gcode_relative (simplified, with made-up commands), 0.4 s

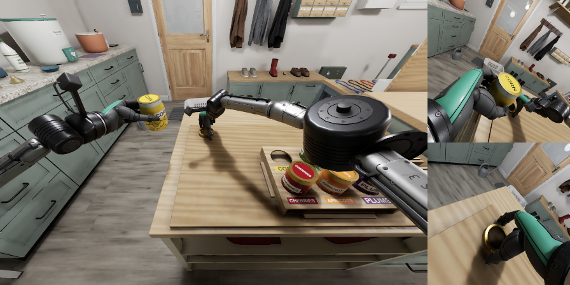R 718 37 28, 1 -1 -100, 93 37 1, 89, tips 15 -5 125, 24 98 125, 7 98 126, -10 41 66, -22 39 59. L 583 198 203, 47 -80 -37, -87 -50 -2, 65, tips 14 -10 124, 21 -90 125, 4 -91 125, -13 -89 122, -28 -87 110. Base. Head 0 30. Camera 180 1 434, 75 0 -67, 0 -100 0

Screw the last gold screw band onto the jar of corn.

T1 G91 G1 X0.0 Y0.0 Z0.0 A0.0 B0.0 C0.0 S79.6
T1 M100 (thumb) 0.0 4.9 0.0
T1 M100 (index) -0.8 -6.0 0.0
T1 M100 (middle) 0.0 -4.1 0.0
T2 G91 G1 X0.0 Y0.0 Z0.0 A0.0 B0.0 C0.0 S50.5
